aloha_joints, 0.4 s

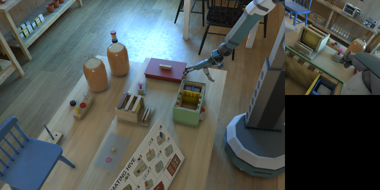R joints 79 44 110 -16 24, 197 -569 999, 26 -6 -96, -14 -99 3, 96, tips 15 -36 107, 21 130 107, 4 130 108. Torso joints 796. Base. Camera 1292 -601 2065, -65 -19 -74, -19 98 -8
[1.381, 0.774, 1.924, -0.276, 0.416, 1.00, 0.015, -0.036, 0.107, 0.021, 0.130, 0.107, 0.004, 0.130, 0.108, 0.796, 0.000, 0.000, 0.000]

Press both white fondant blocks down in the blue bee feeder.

[1.367, 0.820, 1.906, -0.428, 0.228, 1.00, 0.014, -0.036, 0.107, 0.022, 0.130, 0.107, 0.004, 0.131, 0.108, 0.796, 0.000, 0.000, 0.000]
